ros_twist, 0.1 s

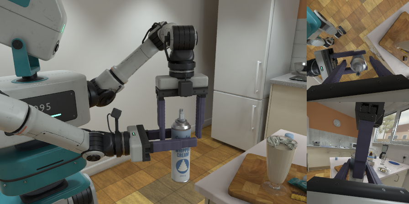R 451 289 240, 50 87 0, 87 -50 0, 53. L 440 270 249, 0 0 -100, 50 86 0, 92. Camera 856 -176 533, -73 61 -30, 65 76 -2

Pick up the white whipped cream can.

right_twist: {linear: {x: 0.000, y: 0.000, z: 0.000}, angular: {x: 0.00, y: 0.00, z: 0.00}}
right_gripper: {position: 0.043}
left_twist: {linear: {x: 0.001, y: -0.001, z: 0.040}, angular: {x: 0.00, y: 0.00, z: 0.00}}
left_gripper: {position: 0.092}
